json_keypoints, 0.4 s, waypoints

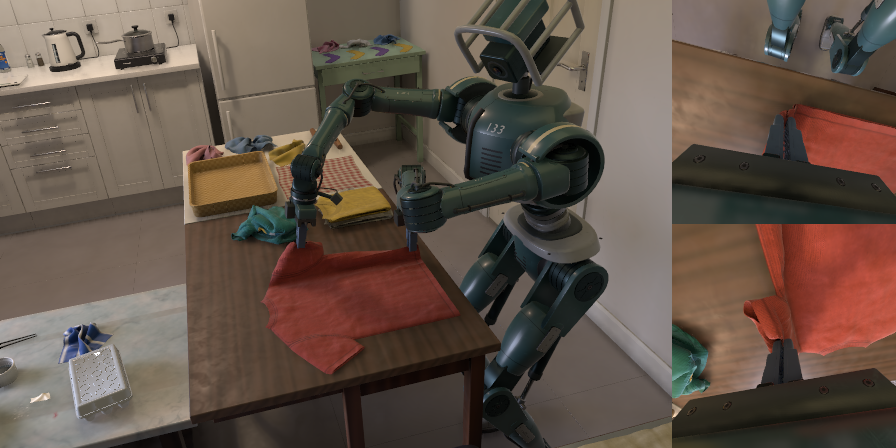R 578 -105 885, 18 1 -98, 0 100 1, 2. L 282 -76 825, 0 -5 -100, 0 100 -5, 4. Base. Camera 743 1225 1656, -17 -86 -48, -97 24 -9
{"right": {"points": [556.5, -106.0, 1002.9, 577.8, -116.2, 884.7, 577.7, -93.7, 884.9]}, "left": {"points": [281.0, -70.5, 944.7, 281.5, -64.2, 824.3, 281.5, -88.1, 825.4]}, "base": [0.0, 0.0, 0.000]}

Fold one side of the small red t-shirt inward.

{"right": {"points": [548.3, -71.3, 1010.9, 576.9, -82.7, 894.2, 576.9, -57.6, 894.5]}, "left": {"points": [281.3, -54.5, 949.4, 281.8, -53.5, 829.0, 281.8, -73.4, 830.5]}, "base": [-0.1, -0.2, 0.000]}
